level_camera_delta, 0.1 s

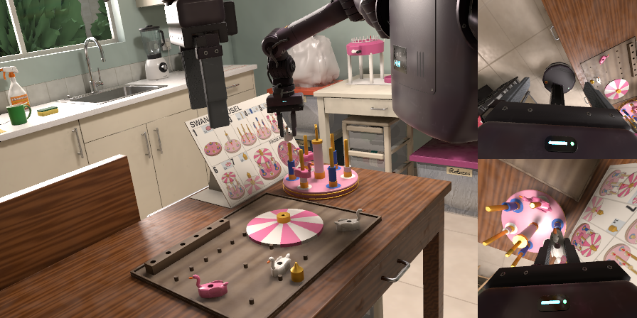R 106 401 1433, 0 100 0, -98 0 20, 27. L -51 108 541, 0 100 0, -26 0 96, 110. Base. Camera 586, -4 31 95, 99 13 0

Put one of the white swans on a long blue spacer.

R500508501500500500473 L500500500 B500500500
